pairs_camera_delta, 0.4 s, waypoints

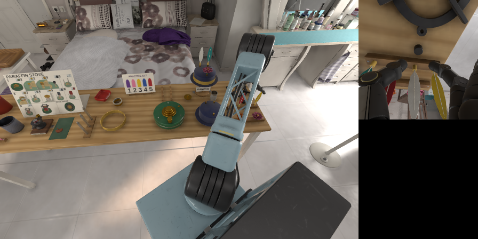R 503 -184 1141, 9 78 62, 98 -20 10, 46, tips 0 -36 175, 30 122 159, 0 33 178, -30 122 159. Base. Camera 870, 0 -61 -79

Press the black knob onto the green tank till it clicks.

position x=+0 y=+2 z=+3 rotation rx=+0.9 ry=+0.2 rz=+0.1 grip=+1 thumb thumb_x=+0 thumb_y=+0 thumb_z=+0 index index_x=+0 index_y=+3 index_z=-3 middle middle_x=+0 middle_y=+1 middle_z=+0 ring ring_x=+0 ring_y=+3 ring_z=-3 | base forward=+0 left=+0 turn_left=+0.0
